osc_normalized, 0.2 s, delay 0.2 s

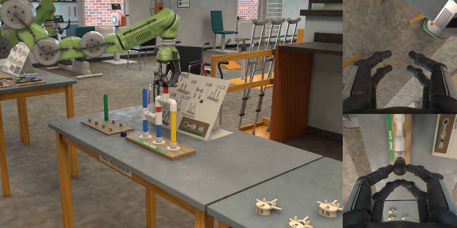R 564 -486 1146, 0 0 -100, 100 -4 0, 23, tips 18 -19 147, 18 20 146, -18 6 146, -18 -4 146. L 507 459 1186, 0 0 -100, -88 -47 0, 33, tips 18 25 146, 18 -25 147, -18 -24 147, -18 24 147. Base. Camera -532 -1754 1467, 64 73 -26, 75 -66 0

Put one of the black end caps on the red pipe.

[-0.002, 0.002, 0.002, 0.000, 0.000, 0.000, 0.87, 0.000, 0.000, 0.000, 0.000, 0.000, 0.000, 0.000, 0.000, 0.000, 0.000, 0.000, 0.000, -0.002, 0.003, 0.000, 0.000, 0.000, 0.000, 0.47, 0.000, 0.000, 0.000, 0.000, 0.000, 0.000, 0.000, 0.000, 0.000, 0.000, 0.000, 0.000, 0.000, 0.000, 0.000]
